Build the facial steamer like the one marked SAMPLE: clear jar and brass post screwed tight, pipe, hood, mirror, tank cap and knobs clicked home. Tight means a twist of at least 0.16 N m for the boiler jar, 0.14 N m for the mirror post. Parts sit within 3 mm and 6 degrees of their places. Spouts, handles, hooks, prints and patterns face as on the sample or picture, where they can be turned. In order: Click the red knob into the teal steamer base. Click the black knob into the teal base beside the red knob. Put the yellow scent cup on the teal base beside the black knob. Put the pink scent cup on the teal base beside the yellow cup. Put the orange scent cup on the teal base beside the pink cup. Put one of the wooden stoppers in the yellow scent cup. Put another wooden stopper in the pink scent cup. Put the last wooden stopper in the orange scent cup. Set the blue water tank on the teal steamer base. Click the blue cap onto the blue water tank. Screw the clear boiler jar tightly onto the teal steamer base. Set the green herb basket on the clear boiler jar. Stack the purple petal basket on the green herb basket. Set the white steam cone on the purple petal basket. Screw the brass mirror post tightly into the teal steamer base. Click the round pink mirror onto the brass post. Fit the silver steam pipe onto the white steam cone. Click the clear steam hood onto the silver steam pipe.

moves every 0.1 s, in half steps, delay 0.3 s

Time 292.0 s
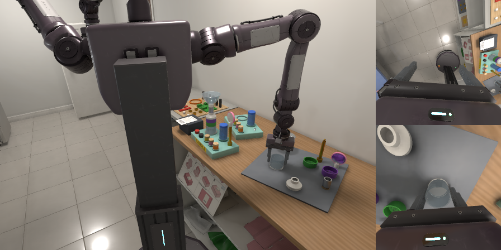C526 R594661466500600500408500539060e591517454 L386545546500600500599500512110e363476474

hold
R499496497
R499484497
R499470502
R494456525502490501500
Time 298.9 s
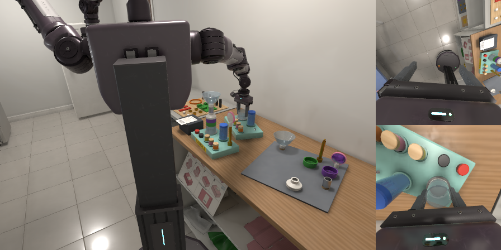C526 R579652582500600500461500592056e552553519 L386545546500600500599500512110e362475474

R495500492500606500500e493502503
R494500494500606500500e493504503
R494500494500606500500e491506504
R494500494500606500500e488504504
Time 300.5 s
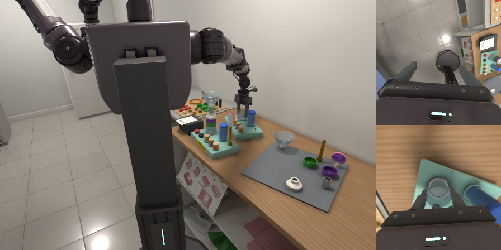C526 R579653582500600500534500406056e552553520 L386545546500600500599500512110e362475474

R497500493500500500500
hold
hold
R497500493500498500511
hold
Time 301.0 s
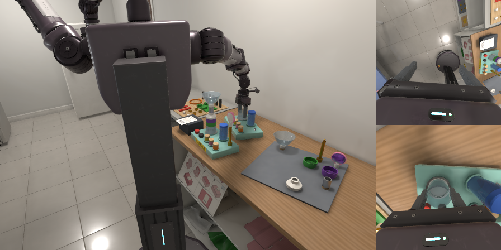C526 R579653582500600500525500403056e551554520 L386545545500600500599500512110e362475474

hold
hold
hold
hold
R498494492500494500500
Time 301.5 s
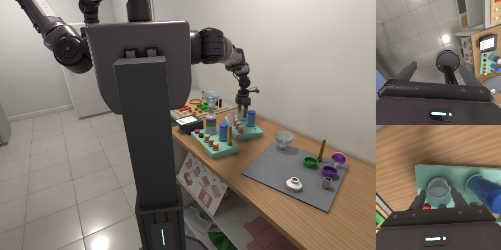C526 R579653582500600500525500403067e551554520 L386545546500600500599500512110e362475474

R496494491500460500500
R494494494500426500500
R495496492500410500500
R495496492502406501500
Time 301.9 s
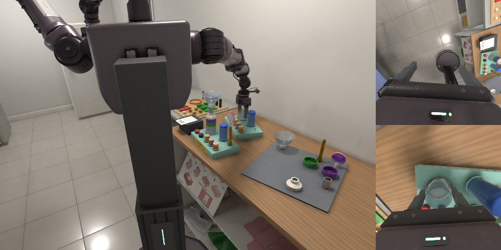C526 R579653583500600500537500407067e551553520 L386545546500600500599500512110e362475473

R498496492502406501500
R500496493501406498500
R496496495501408498500
R496496495500414500500
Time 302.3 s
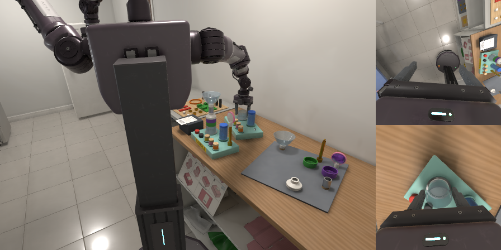C526 R579653582499600500588500453067e556550518 L386545546500600500599500512110e362475473

R498496496500446500500
hold
R497498493
hold
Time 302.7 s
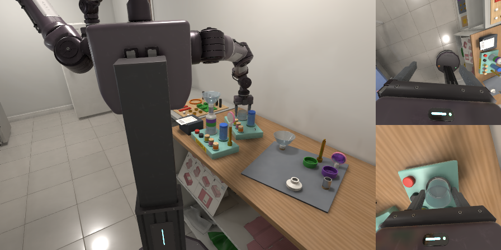C526 R579653582500600500599500510067e557548518 L386545546500600500599500512110e362475474

hold
R498496496500500500500
hold
R497498493500500500496
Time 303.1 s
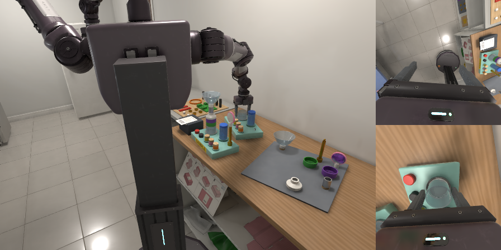C526 R579653582500600500599500511067e557548518 L386545546500600500599500512110e362475474

R497498493
hold
hold
R499496494500500500496
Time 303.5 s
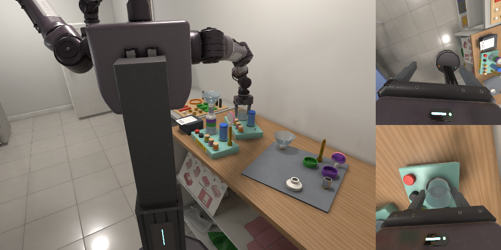C526 R579653582500600500599500511067e557548518 L386545546500600500599500512110e362475474

hold
R496496495500500500496
hold
R496496495500500500496
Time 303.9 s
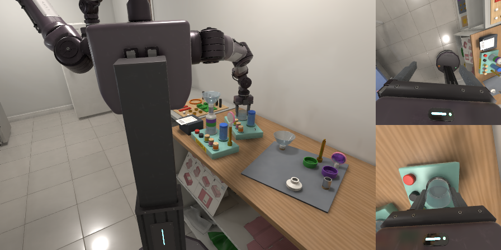C526 R579653582500600500599500511059e557548518 L386545546500600500599500512110e362475474

hold
R496496495501520498500
R496498495501554498500
R496498495500576500500
R496498495500584500500
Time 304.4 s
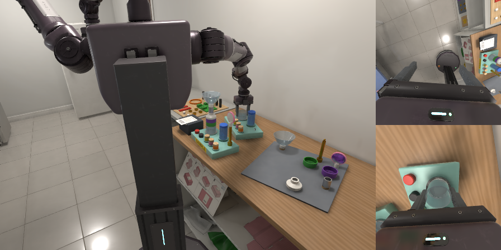C526 R579653582500600500600500505057e557548518 L386545546500600500599500512110e362475474

R496498495500586500500
R496496495500586500500
R496496495500586500500e479512508
R495496492500588500500e481510507
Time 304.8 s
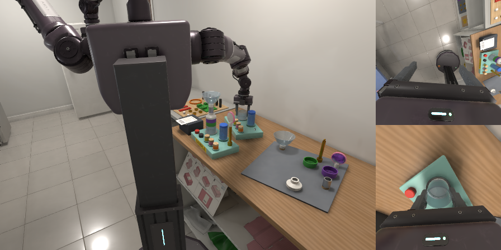C526 R579653582500600500585500448057e554552519 L386545545500600500599500512110e362475474

R495496492500568500500e487506506
R495496492500536500500e491504504
R495496492500512500506e492502502
R495496492500504500506e492502502
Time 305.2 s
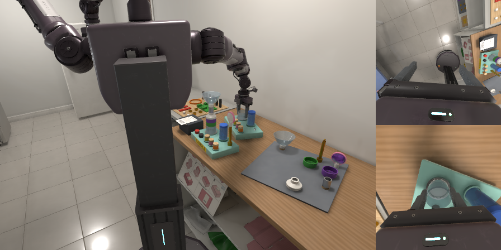C526 R579653582500600500543500410057e552553519 L386545546500600500599500512110e362475474

Re491504504
hold
hold
hold
